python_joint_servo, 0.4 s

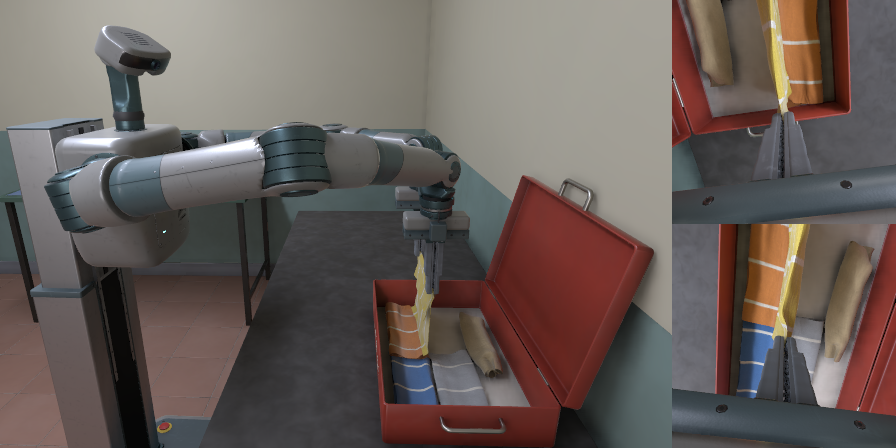R joints 104 18 -112 70 -71 77 -44, 735 -120 183, 1 2 -100, 100 1 1, 3. L joints 93 17 -89 69 -88 91 -38, 732 89 184, 1 -2 -100, -100 -1 -1, 2. Torso joints 675. Base. Camera 584 -1028 625, -6 95 -31, 100 6 -1
right.servo_j([1.824, 0.322, -1.962, 1.224, -1.236, 1.347, -0.762])
right.gripper.move(0.003)
left.servo_j([1.621, 0.302, -1.559, 1.201, -1.537, 1.592, -0.657])
left.gripper.move(0.002)
torso.move(0.675)
base.move(0.000, 0.000, 0.000)

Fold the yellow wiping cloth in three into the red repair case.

right.servo_j([1.778, 0.307, -1.977, 1.191, -1.302, 1.265, -0.765])
right.gripper.move(0.000)
left.servo_j([1.584, 0.294, -1.579, 1.175, -1.611, 1.505, -0.678])
left.gripper.move(0.001)
